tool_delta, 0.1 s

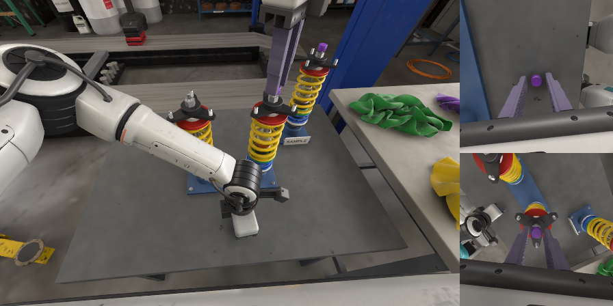R 95 209 342, 0 100 0, 56 0 83, 31. L 23 547 163, 0 100 0, 19 0 -98, 39. Base. Head -3 52. Camera 1283, 0 79 61, 100 0 0

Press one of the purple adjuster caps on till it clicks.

R500500488500500500500 L500500500 B500500500
